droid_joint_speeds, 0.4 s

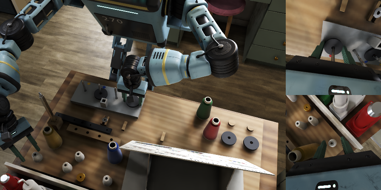R joints 112 17 -86 40 104 -62 -41, 739 -136 77, 26 43 -86, 86 -51 0, 48. L joints 127 36 -112 124 86 -71 89, 395 132 43, 0 -2 -100, 2 -100 2, 57. Torso joints 384. Base. Camera 985 360 966, -56 -17 -81, -30 95 0

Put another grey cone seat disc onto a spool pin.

[0.00, 0.00, 0.00, 0.00, 0.00, 0.00, 0.00, 0.57, 0.00, -0.01, 0.00, -0.02, 0.02, -0.01, -0.02, 0.35, 0.000, 0.000, 0.000, 0.000]
